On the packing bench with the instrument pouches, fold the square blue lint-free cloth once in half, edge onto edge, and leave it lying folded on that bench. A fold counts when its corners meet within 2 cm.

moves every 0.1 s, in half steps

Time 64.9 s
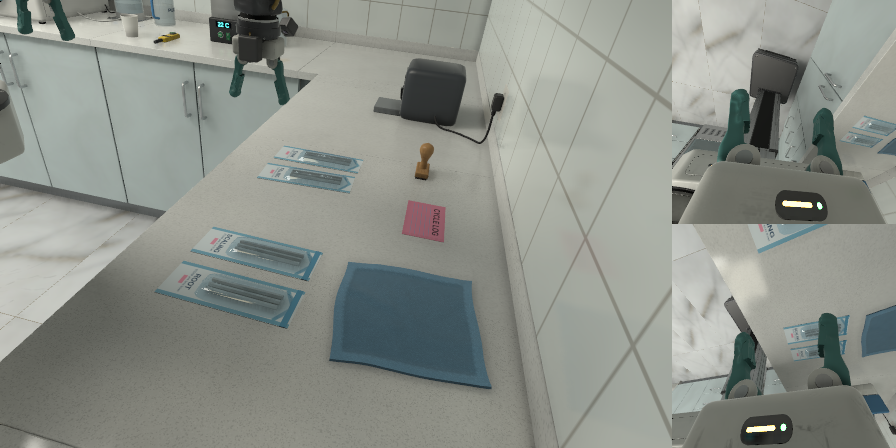C534 R470560433500600500597500477072e424463387 L371547458500600500597500477072e324457407

R497498499500500500460 L496498498
R508502487502508499460
R526508471501522497460
R546514450502538496500
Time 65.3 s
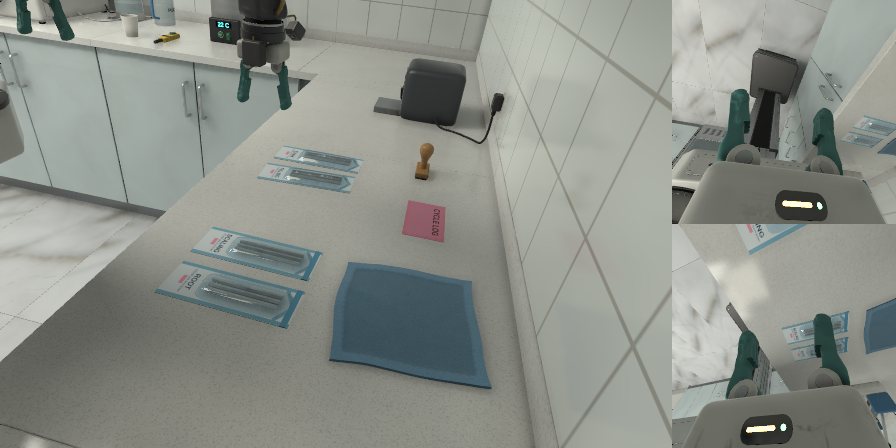C534 R474561430501600500595499468051e425463387 L371547458500600500597500477072e324457407

R562520437504550495464
R572524431504556495500 L499498498
R574526427504558495500
R572528428503556493500
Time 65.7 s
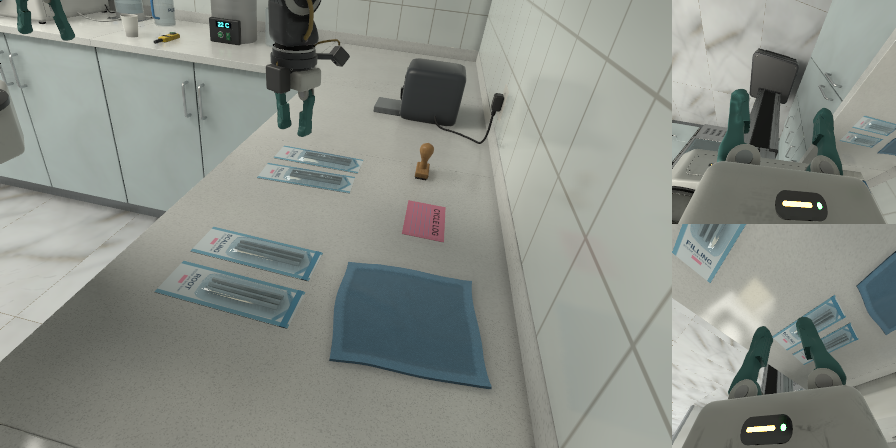C534 R487566418503600502578498438028e431466385 L371547458500600500597500477072e324457407

R571530429503556493500
R571532429503558493500
R571534429503558493500
R571538429503558493500
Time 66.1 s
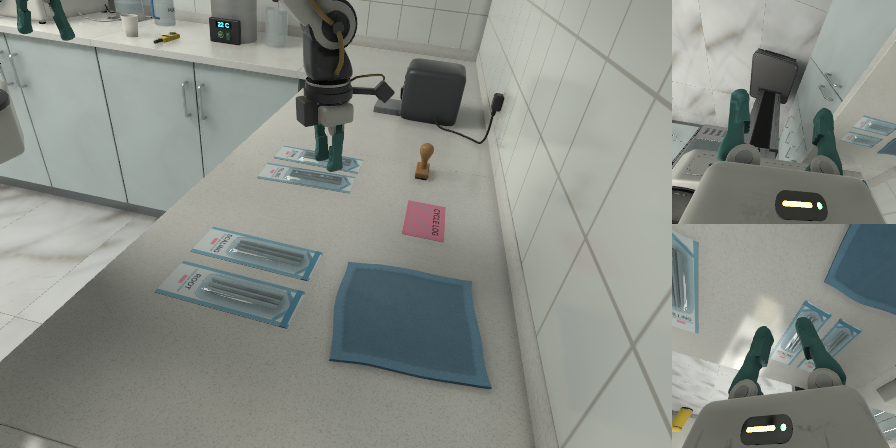C534 R503574402508600501543497410026e438472384 L371547458500600500597500477072e324457407

R570542432503558493500
R567548434504558492500
R565552435504558492500
R556552443504552495500
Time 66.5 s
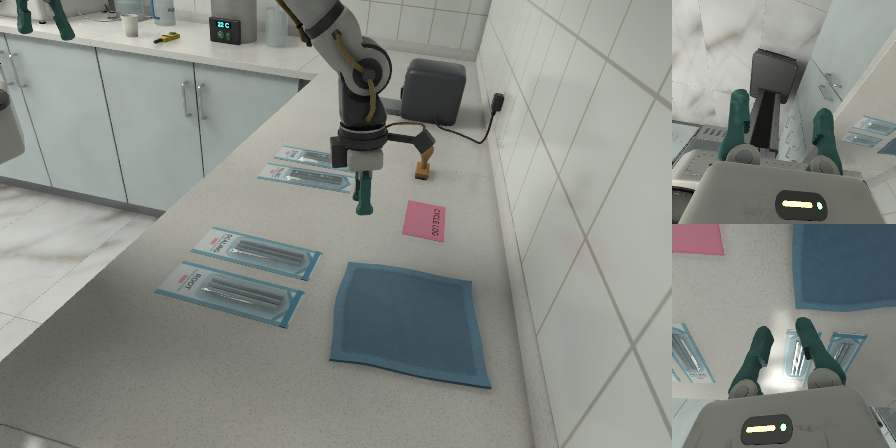C534 R516583390512599499509498400026e448483382 L371547458500600500597500477072e324457407

R543548457504544495500
R526532473502528496500
R509512489501514497500
R501500497
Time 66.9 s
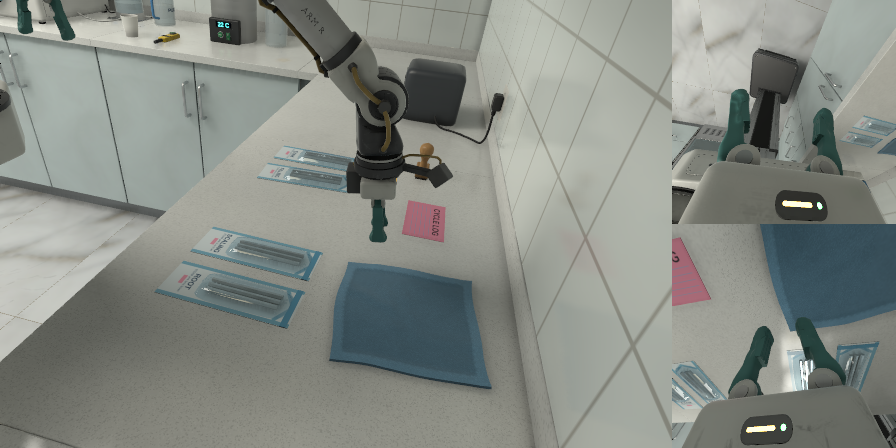C534 R522590384513599498486500401026e452491381 L371547458500600500597500477072e324457407

hold
hold
hold
hold
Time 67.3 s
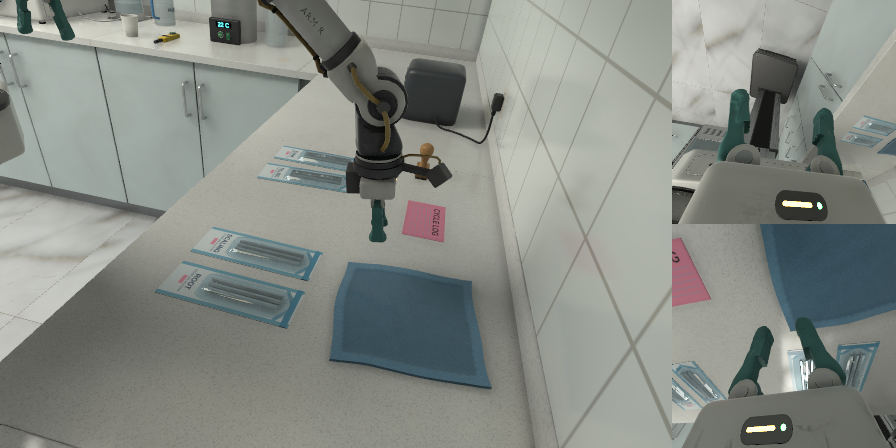C534 R522590384513599498486500401026e452491382 L371547458500600500597500477072e324457407

R496496501
R494494499
hold
hold
hold
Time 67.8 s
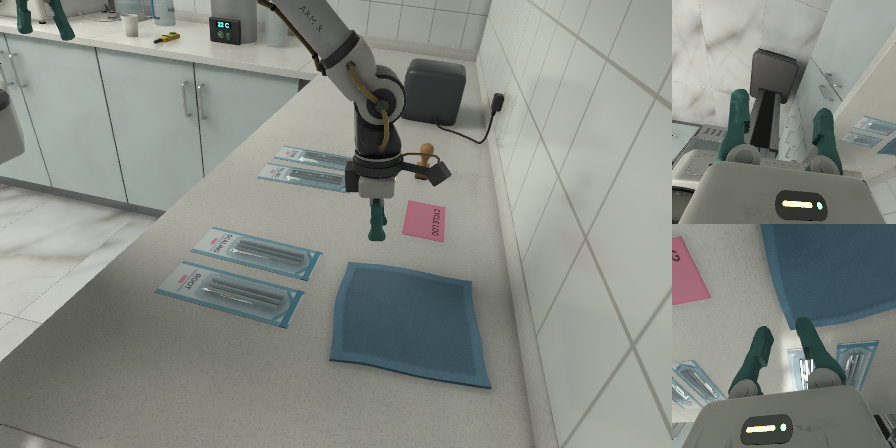C534 R522590384513599498486500401026e452490382 L371547458500600500597500477072e324457407

R497526495
R497552492
R497568492
R498566494
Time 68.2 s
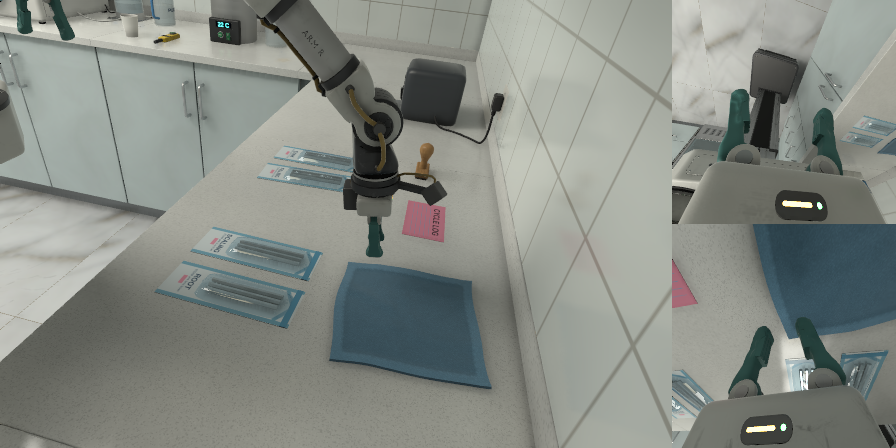C534 R522599383513599498486500401026e455496381 L371547458500600500597500477072e324457407

R497554495
R496538498
R496518498
R497504499
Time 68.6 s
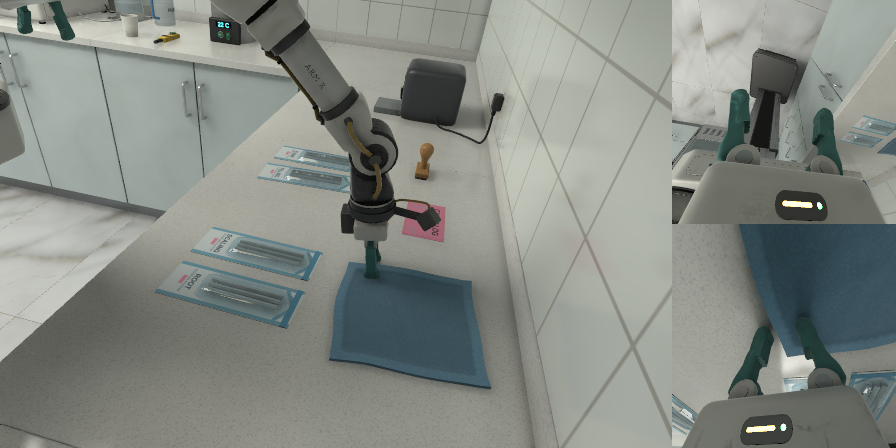C534 R522607383513599498486500401026e456502381 L371547458500600500597500477072e324457407

hold
hold
hold
R498502497502498499493
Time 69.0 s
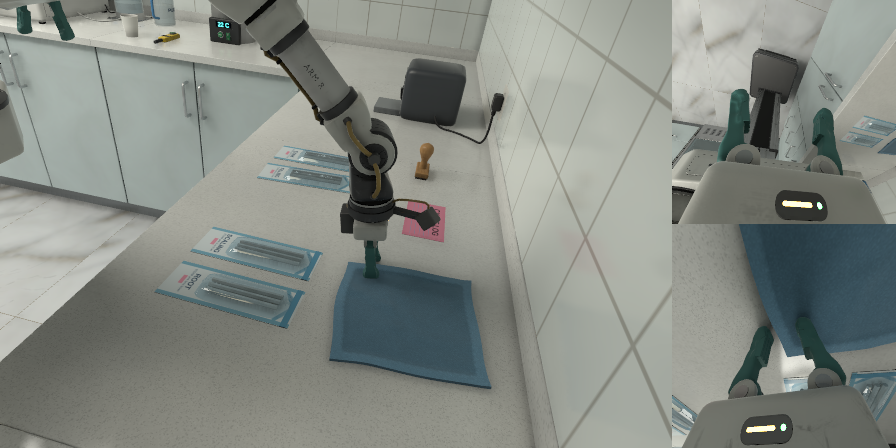C534 R522607383513599498486499401026e456503381 L371547458500600500597500477072e324457407

R497502492502498499486
R495502489500500500500
R496502486500500500482
R496500486
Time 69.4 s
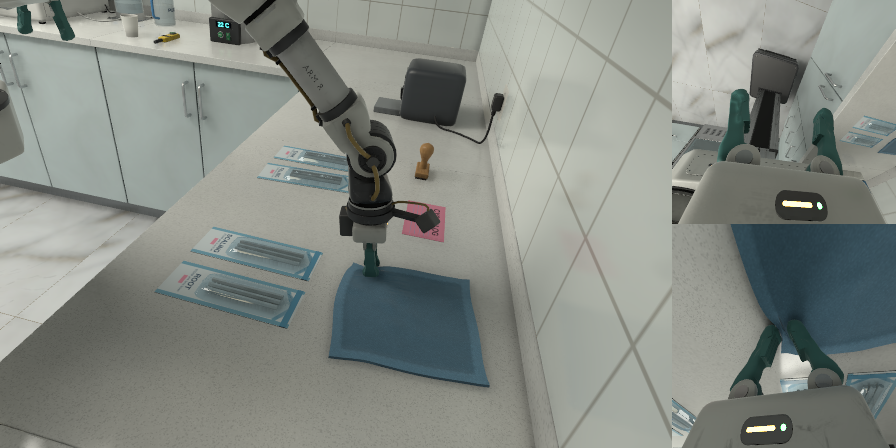C534 R521607381514599497487499401009e457502381 L371547458500600500597500477072e324457407

R497498488
R496500491
hold
hold
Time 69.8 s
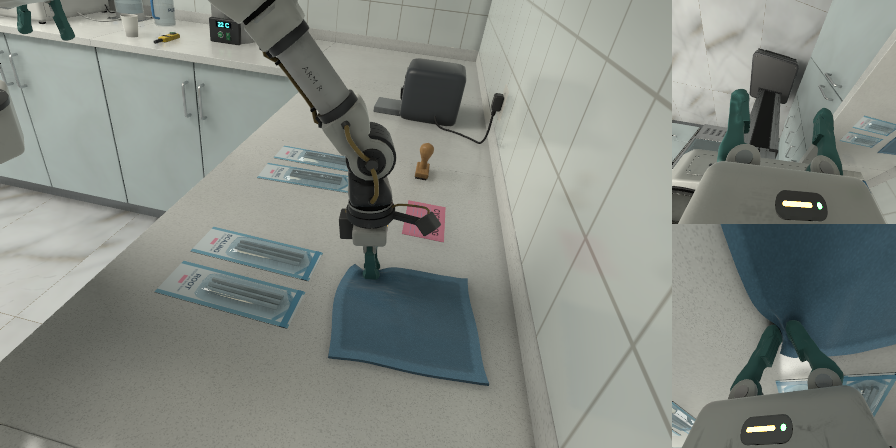C534 R521607380514599498487500401006e457502379 L371547458500600500597500477072e324457407

R496498498500500500495
hold
hold
hold
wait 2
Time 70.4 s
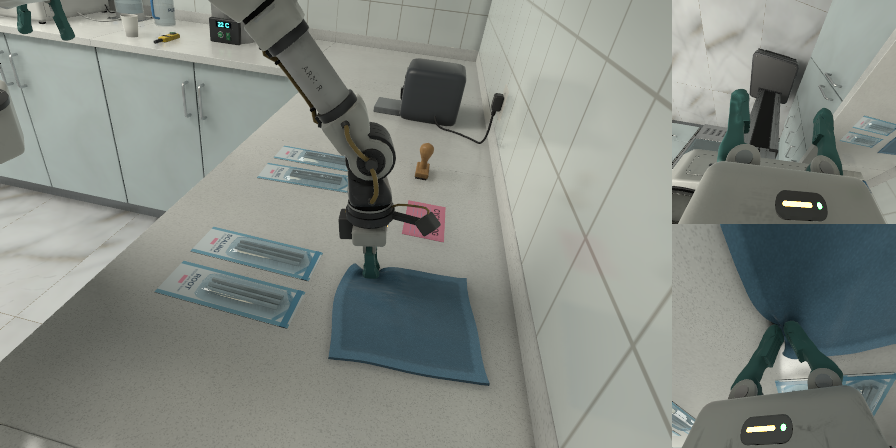C534 R521607380514599498487500401002e457501380 L371547458500600500597500477072e324457407

R498496497
R499478488507500500500
R503458476513500498500
R510446457521500498500
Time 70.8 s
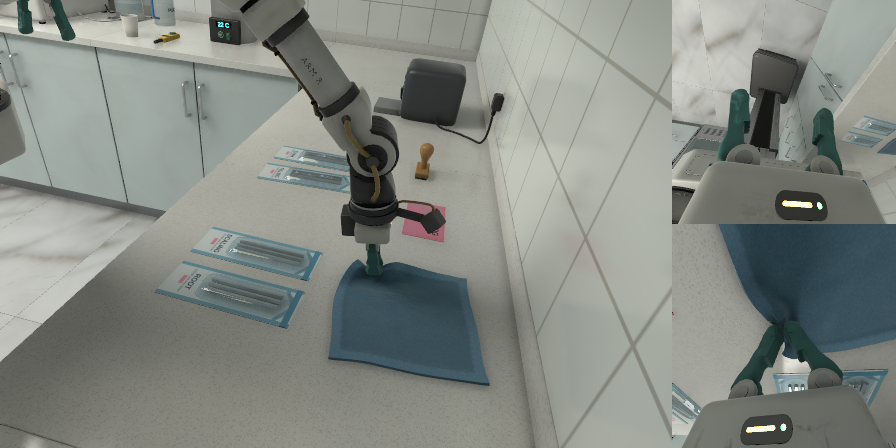C534 R522602377515599503487505401002e456498376 L371547458500600500597500477072e324457407

R514448442525500498500
R514460428527500497500
R512474417528500496500
R497484413527500497500
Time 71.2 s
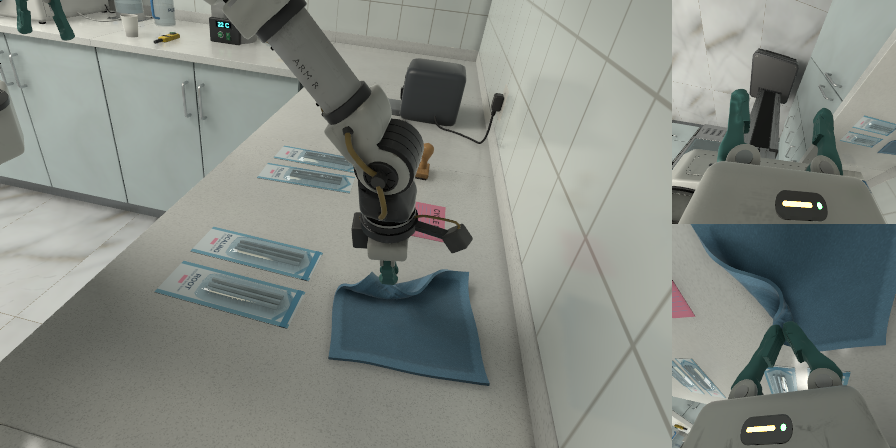C534 R525596364516597519487521403000e456495359 L371547458500600500597500477072e324457407

R480488412524500496500
R466496420517500496500
R466502438509500499500
R480502470
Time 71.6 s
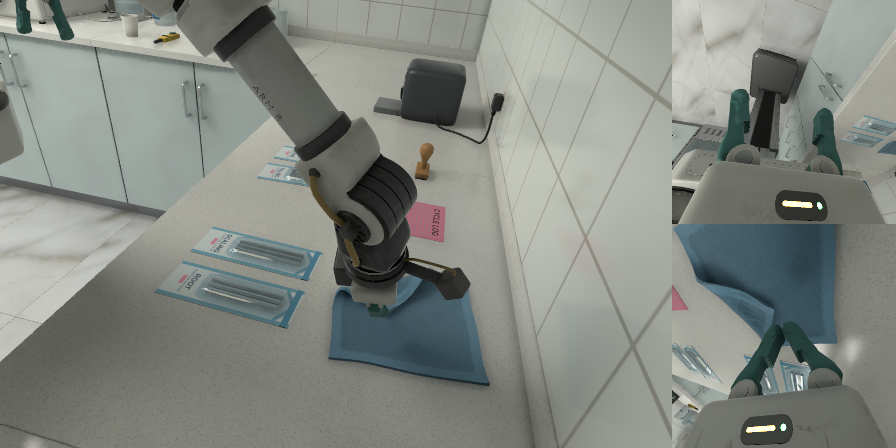C534 R520595348518593531488533407000e452494344 L371547457500600500597500477072e324457407

L498500501
R498498501500500500500
hold
hold
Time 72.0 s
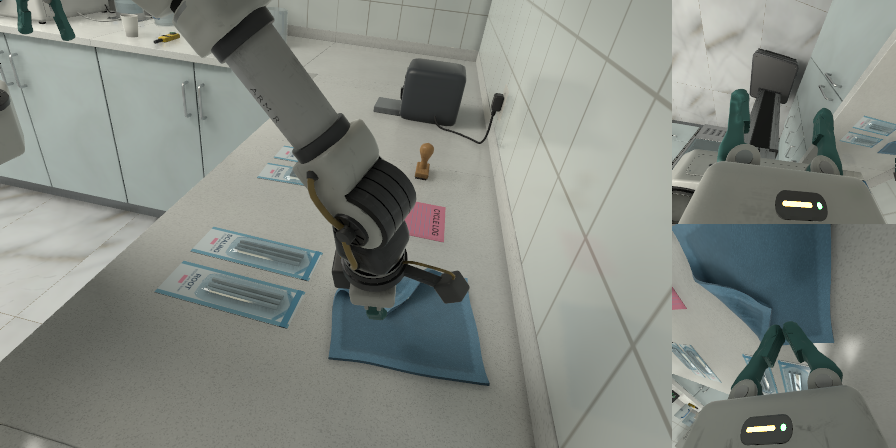C534 R520595348518593531488533407000e452494343 L371547458500600500597500477072e324457407

R504498509494486499530
R512500521488470496500
R520502534484454494500
R525504541480446492500
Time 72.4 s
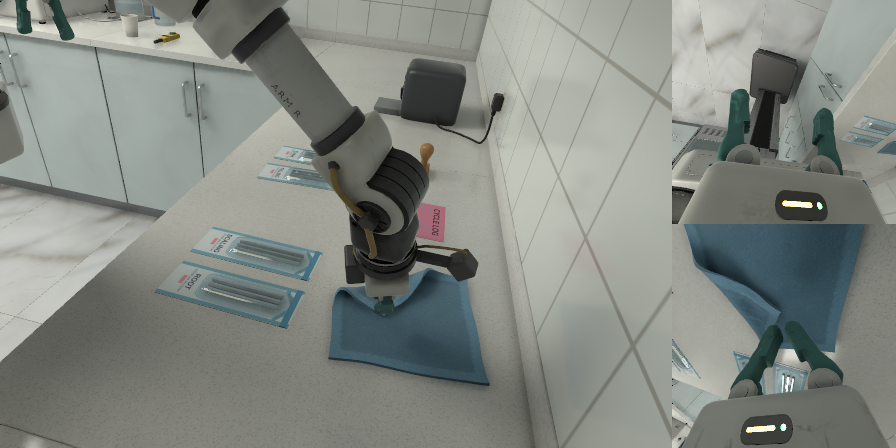C534 R522595351515595528505527404004e454496346 L371547458500600500597500477072e324457407

R527504544477440491500
R526504543476440492500
R527504540478440493500
R525504541478442493500
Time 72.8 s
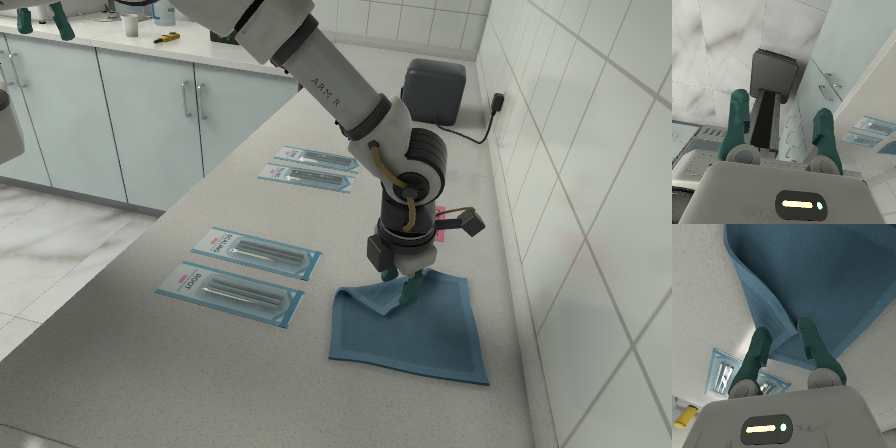C534 R529597361509598517551510414030e458501355 L371547458500600500597500477072e324457407

R520506534481450493500
R516506528484460494500
R507502514492476496500
hold
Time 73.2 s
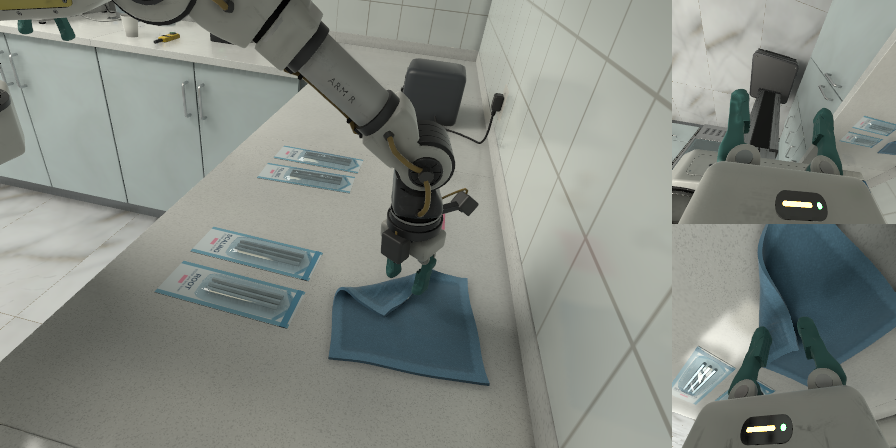C534 R532598366510599510570500429030e459506360 L371547458500600500597500477072e324457407

hold
hold
R499498498
hold
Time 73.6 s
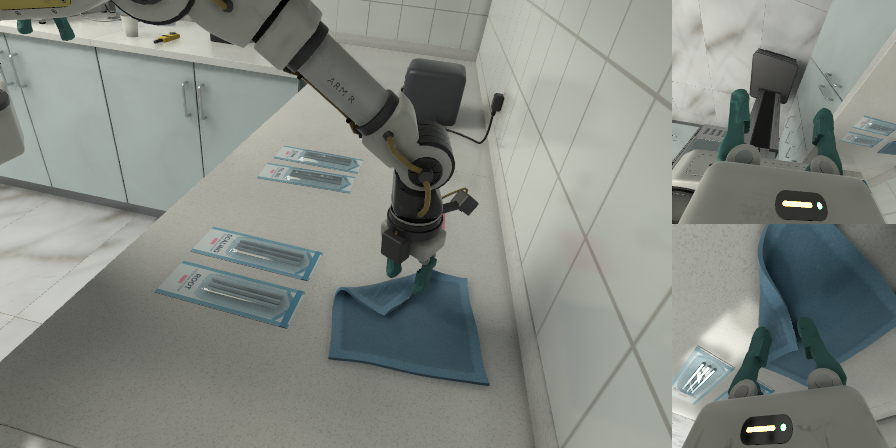C534 R532598366510599510570500429030e459506360 L371547458500600500597500477072e324457407

R497498499
R497510499
R497532499
R497542499
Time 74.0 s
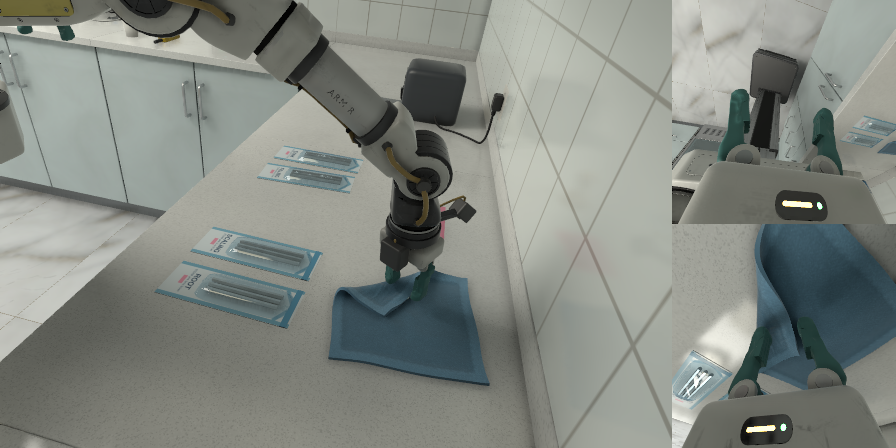C534 R532603366510599510570501429030e460508360 L371547458500600500597500477072e324457407

R497534499
R497516499
R496506498
R496498501499500498490
